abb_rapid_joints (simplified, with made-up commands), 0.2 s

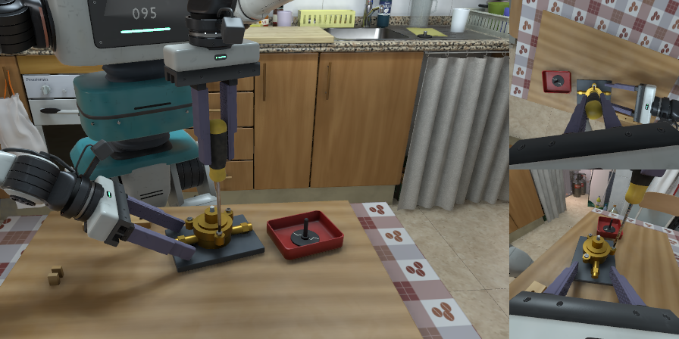R joints 70 56 -100 111 -67 25 -54, 415 -54 43, 13 79 -60, 99 -16 0, 76. L joints 108 10 -97 81 108 -89 71, 465 0 217, 0 0 -100, 2 -100 0, 28. Torso joints 313. Base. Camera 1007 -244 484, -77 45 -45, 50 87 0
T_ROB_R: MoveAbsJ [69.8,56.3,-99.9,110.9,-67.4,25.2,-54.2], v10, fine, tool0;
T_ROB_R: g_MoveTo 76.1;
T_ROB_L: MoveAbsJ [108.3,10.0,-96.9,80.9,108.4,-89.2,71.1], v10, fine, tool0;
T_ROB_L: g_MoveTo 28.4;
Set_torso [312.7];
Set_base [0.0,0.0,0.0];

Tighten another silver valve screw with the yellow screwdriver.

T_ROB_R: MoveAbsJ [70.0,55.7,-101.1,110.4,-69.1,25.0,-53.2], v50, fine, tool0;
T_ROB_L: MoveAbsJ [107.7,9.8,-97.2,80.7,108.0,-88.9,71.8], v30, fine, tool0;
T_ROB_L: g_MoveTo 0.0;
Set_base [-0.2,0.0,0.0];
